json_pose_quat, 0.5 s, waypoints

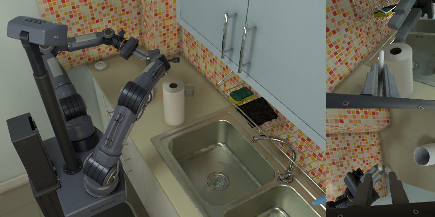R 493 210 358, 21 85 -48, -6 -48 -88, 26. L 489 294 325, 56 -77 -30, -82 -49 -28, 8. Base. Camera -64 -1082 1339, 31 66 -68, 89 -45 -4
{"right": {"position": [0.493, 0.210, 0.358], "rotation": [0.503, -0.857, 0.080, -0.077], "gripper": 0.026}, "left": {"position": [0.489, 0.294, 0.325], "rotation": [0.185, 0.656, -0.469, 0.562], "gripper": 0.008}, "base": [0.000, 0.000, 0.000]}

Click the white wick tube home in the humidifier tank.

{"right": {"position": [0.499, 0.234, 0.346], "gripper": 0.022}, "left": {"position": [0.489, 0.293, 0.325], "gripper": 0.000}}
